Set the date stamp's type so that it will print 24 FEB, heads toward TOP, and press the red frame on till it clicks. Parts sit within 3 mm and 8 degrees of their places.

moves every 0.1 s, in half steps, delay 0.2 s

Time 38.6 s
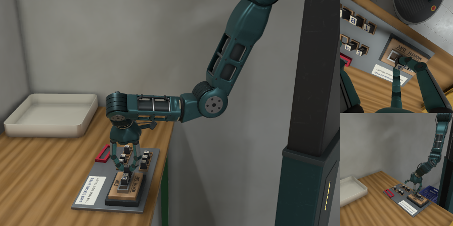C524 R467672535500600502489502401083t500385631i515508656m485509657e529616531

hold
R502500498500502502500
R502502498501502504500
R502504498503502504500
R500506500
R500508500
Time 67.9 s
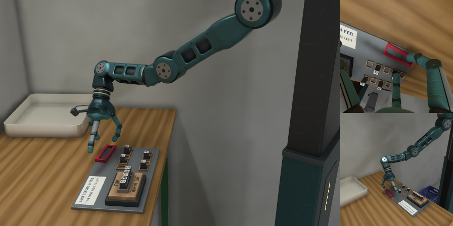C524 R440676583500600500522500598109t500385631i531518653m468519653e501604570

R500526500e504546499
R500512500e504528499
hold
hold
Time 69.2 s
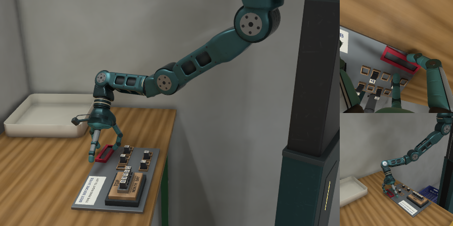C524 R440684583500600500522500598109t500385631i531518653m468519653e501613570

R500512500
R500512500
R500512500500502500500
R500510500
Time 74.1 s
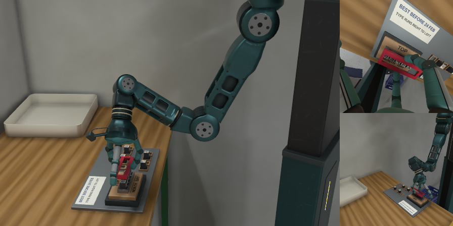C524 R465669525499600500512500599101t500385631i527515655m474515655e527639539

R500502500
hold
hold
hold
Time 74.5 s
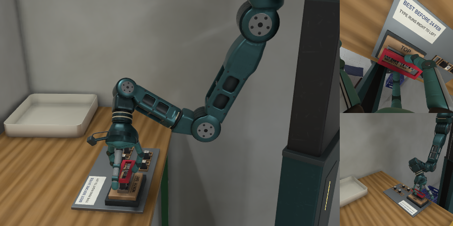C524 R465671524501600499511500599101t500385631i527515655m474515655e527640539

R500504500
R500508502
R500512502500498502500
R500512502
R500512500498500500500
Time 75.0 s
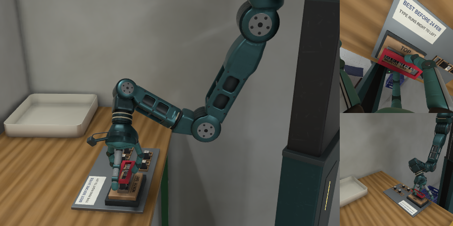C524 R465671524501600499511500599101t500385631i527515655m474515655e528640539

R500510500498500500500
R500510500
R502510500
R502508500
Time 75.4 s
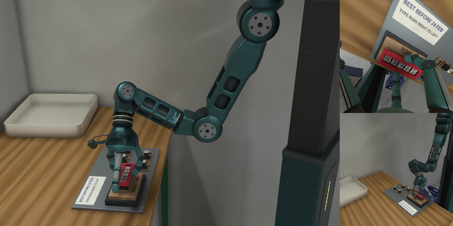C524 R465674524500600499511501599101t500385631i527515655m474515655e529640539

R500508500
R500508500
R500510500
R500510500
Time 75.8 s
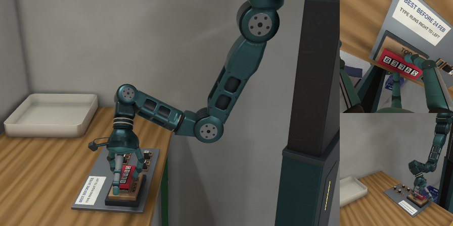C524 R465676524500600499510501599101t500385631i527515655m474515655e529641539

R500508500
R500508500
R500508500
R500506500
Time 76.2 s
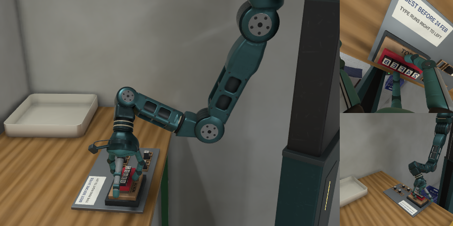C524 R465678524500600499510501599101t500385631i527515655m474515655e530641539

R500504500
R500504500
R500504500
hold
hold
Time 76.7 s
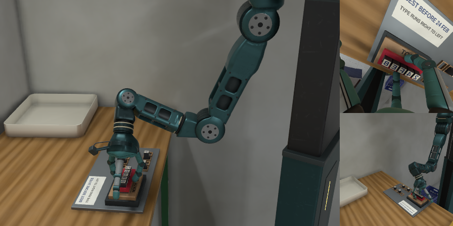C524 R465679524500600499510501599101t500385631i527515655m474515655e530641539

Ri509505500m491505500
hold
Ri509505500m490506500
Ri506503499m495503499
Ri500500499m500500499
Ri498499498m502499498
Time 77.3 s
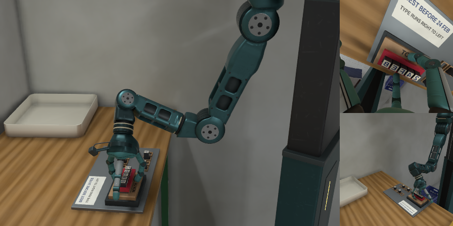C524 R465680524500600499510501599114t500385631i535520655m465520655e531641539

hold
hold
Ri500500499
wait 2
R500498502
R500494502
R499488504502500500500
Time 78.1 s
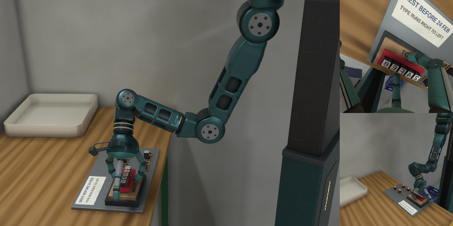C524 R465680524500600499510501599112t500385631i533519653m467519653e531641539

R499486504
R498488502
R500490502
R500494502
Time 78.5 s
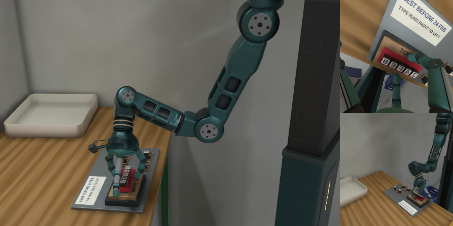C524 R465677525500600500510500599112t500385631i534519653m467519653e530641539

hold
hold
Ri492495500m509495500
Ri492496501m508495501
Ri492496501m508495501
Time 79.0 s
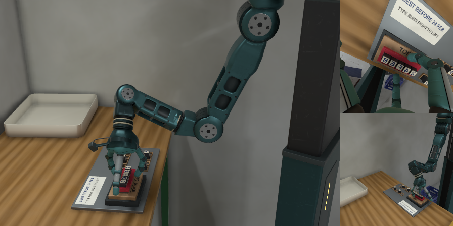C524 R465676525500600500510500599111t500385631i533519653m467519653e529641540

Ri492495500m509495500
Ri492495499m507496499
hold
hold
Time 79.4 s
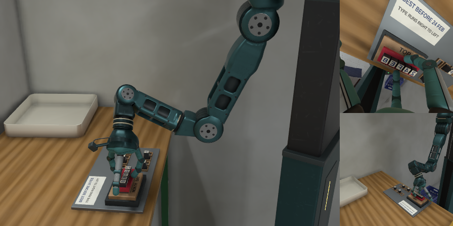C524 R465676525500600500510500599096t500385631i524514653m477513654e529641540

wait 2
R500502500
R500508500
R500514500
R500514500
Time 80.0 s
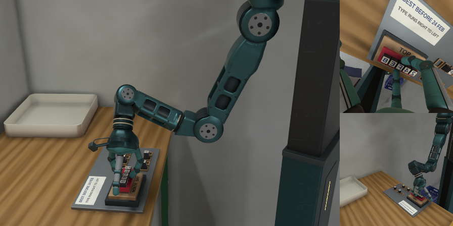C524 R465676525500600500510500599090t500385631i519511653m481511653e529641540

R500520500m502499500
R500522500m502499501
R500526500m503498502
Ri499499502m504497502
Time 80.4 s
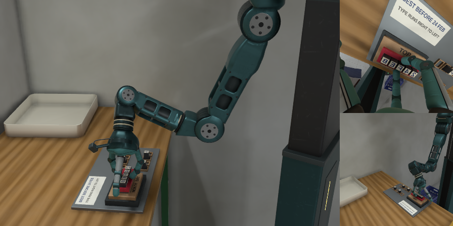C524 R465677525499600500510500599090t500385631i519511652m480511652e530641539

R500526500i498499502m506497501
R498526500i497498502
hold
Ri500500499m500500499
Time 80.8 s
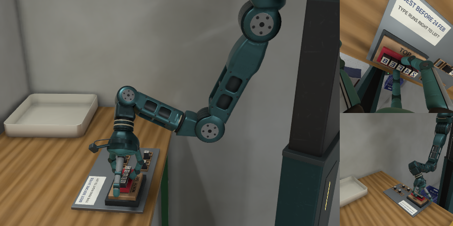C524 R465677525499600500510500599089t500385631i519511653m481511653e529640539

R500528500500500498500i501501499
Ri503502499m497502500
Ri503502500m496502502
R500520500t500524516i537521501m462522501
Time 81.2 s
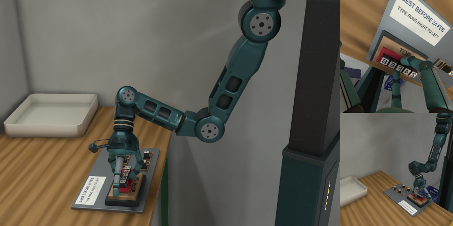C524 R465678525499600500510500599088t500385631i518510651m482510651e530641539

R500516500t500547521i547527499m449529498
R502504500t500542517i559534495m438536494
R504486501498500500500t500518507i533519496m447531492
R500454502498500509500t500493501i514508500m482511498
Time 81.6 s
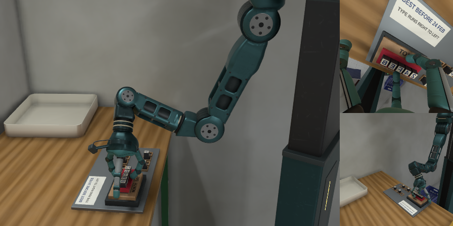C524 R465678525499600500510500599103t500405646i541524653m468519651e529641539

R502438502496500513500i502501503m500500504
R500434500495500517500t500493500i499499503m507496507
R498436498496502519500t500497500m506497505
R500446500497502517500t500499500
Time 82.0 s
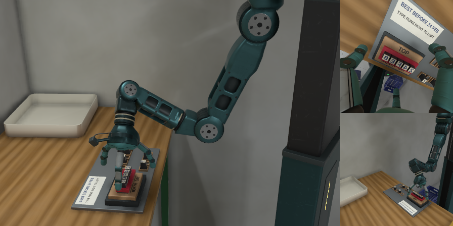C524 R465671525495600499510502599148t500418652i574543650m421546648e530641540

R502462502500500508500
R504478501
R502492500502500500500
R502498500502500498500
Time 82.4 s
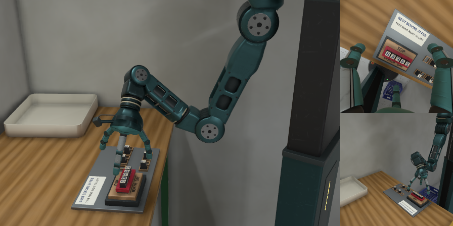C524 R465659525483599497511505599148t500415652i573542652m426543653e530641540

hold
hold
hold
hold
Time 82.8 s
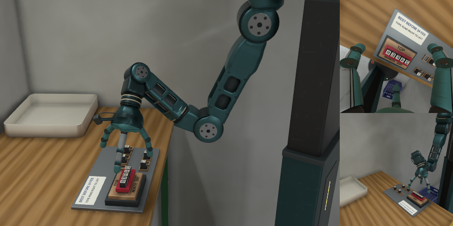C524 R465658525484599498510504599148t500415652i573542652m427542653e530641540

hold
hold
hold
hold
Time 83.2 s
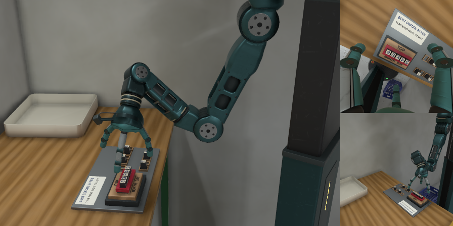C524 R465658525484599498510504599148t500415652i573542652m427542653e530641540

hold
hold
hold
hold
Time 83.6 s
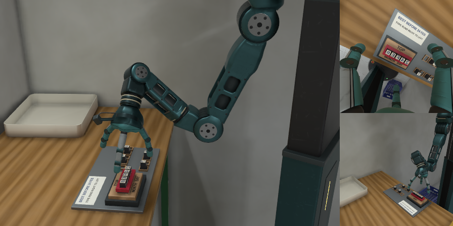C524 R465658525484599498511504599148t500415652i573542652m427542653e530641540

done
